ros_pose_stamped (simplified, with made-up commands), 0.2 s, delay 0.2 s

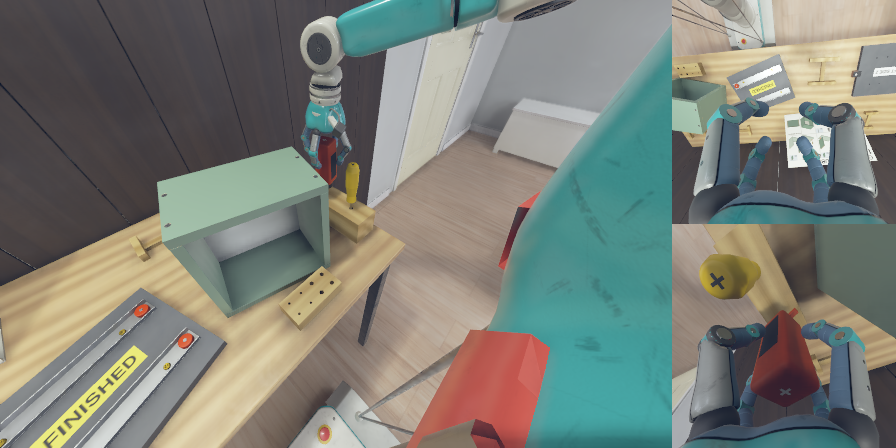R 494 -394 184, 5 -1 -100, 95 30 5, 56, tips 0 -35 122, 34 0 123, 0 35 123, -35 0 123. L 341 292 521, -1 0 -100, -66 75 1, 48, tips 0 31 123, 31 0 123, 0 -30 123, -30 0 123. Base. Head -46 46. Camera 132 -58 461, 48 -50 -72, -72 -70 0
right_pose: {position: {x: 0.4937, y: -0.3941, z: 0.1838}, orientation: {x: 0.590, y: 0.807, z: 0.012, w: 0.024}}
right_gripper: {position: 0.0563}
right_thumb: {thumb_x: 0.0000, thumb_y: -0.0350, thumb_z: 0.1225}
right_index: {index_x: 0.0337, index_y: 0.0000, index_z: 0.1225}
right_middle: {middle_x: 0.0000, middle_y: 0.0346, middle_z: 0.1230}
right_ring: {ring_x: -0.0346, ring_y: 0.0000, ring_z: 0.1228}
left_pose: {position: {x: 0.3414, y: 0.2920, z: 0.5215}, orientation: {x: 0.351, y: -0.936, z: -0.001, w: 0.004}}
left_gripper: {position: 0.0477}
left_thumb: {thumb_x: 0.0000, thumb_y: 0.0307, thumb_z: 0.1229}
left_index: {index_x: 0.0308, index_y: 0.0000, index_z: 0.1230}
left_middle: {middle_x: 0.0000, middle_y: -0.0304, middle_z: 0.1232}
left_ring: {ring_x: -0.0302, ring_y: 0.0000, ring_z: 0.1226}
base: {forward: 0.0000, left: 0.0000, turn_left: 0.000}
head: {pan: -0.800, tilt: 0.799}

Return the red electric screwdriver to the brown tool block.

right_pose: {position: {x: 0.4945, y: -0.3945, z: 0.2494}, orientation: {x: 0.590, y: 0.807, z: 0.012, w: 0.023}}
right_gripper: {position: 0.0572}
right_thumb: {thumb_x: 0.0000, thumb_y: -0.0349, thumb_z: 0.1220}
right_index: {index_x: 0.0350, index_y: 0.0000, index_z: 0.1226}
right_middle: {middle_x: 0.0000, middle_y: 0.0353, middle_z: 0.1229}
right_ring: {ring_x: -0.0348, ring_y: 0.0000, ring_z: 0.1227}
left_gripper: {position: 0.0478}
left_thumb: {thumb_x: 0.0000, thumb_y: 0.0313, thumb_z: 0.1229}
left_index: {index_x: 0.0309, index_y: 0.0000, index_z: 0.1230}
left_middle: {middle_x: 0.0000, middle_y: -0.0311, middle_z: 0.1231}
left_ring: {ring_x: -0.0313, ring_y: 0.0000, ring_z: 0.1227}
head: {pan: -0.799, tilt: 0.799}
